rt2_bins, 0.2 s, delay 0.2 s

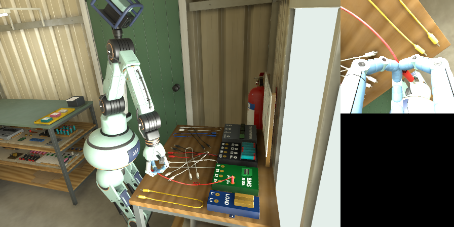R 339 -274 85, 0 0 -100, -97 -24 0, 0, tips 0 -5 134, 10 6 133, -6 4 134. Base. Camera 714 -1020 711, -33 86 -39, 94 32 -9

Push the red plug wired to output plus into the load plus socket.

0 128 128 129 128 129 133 255 128 128 128 128 128 128 128 128 128 128 128 128
